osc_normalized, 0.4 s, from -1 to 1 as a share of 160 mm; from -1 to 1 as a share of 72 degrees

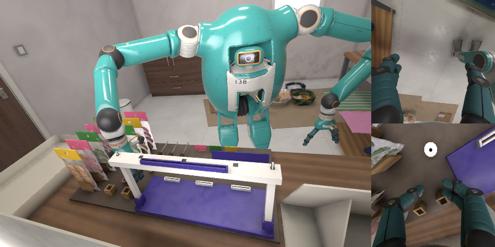R 429 -501 823, -1 -1 -100, 72 70 -1, 36, tips 0 -27 146, 12 26 147, -12 26 147. L 117 364 589, 0 0 -100, -1 -100 0, 126, tips 0 75 145, 12 -74 147, -12 -74 147. Base. Camera 909 -218 1298, -85 -10 -52, -1 98 -18

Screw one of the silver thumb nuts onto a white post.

[-0.086, 0.083, 0.002, 0.007, 0.001, 0.115, 0.43, 0.000, 0.000, 0.000, 0.000, 0.000, 0.000, 0.000, 0.000, 0.000, 0.000, 0.000, 0.000, 0.000, 0.000, 0.000, -1.00, 0.000, 0.000, 0.000, 0.000, 0.000, 0.000, 0.000, 0.000, 0.000, 0.000, 0.000, 0.000]
